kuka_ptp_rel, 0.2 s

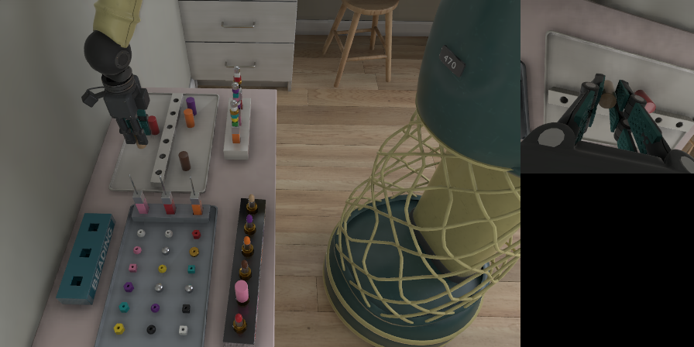R joints 121 26 19 98 -53 -38 59, 764 -290 78, -1 -1 -100, -41 -91 1, 19. Torso joints 672. Camera 716 446 796, -20 -57 -79, -94 34 0

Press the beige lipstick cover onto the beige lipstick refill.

PTP_REL {A1 3.49, A2 -1.07, A3 -0.05, A4 3.12, A5 0.96, A6 -0.64, A7 1.66}
GRIP(0.3)
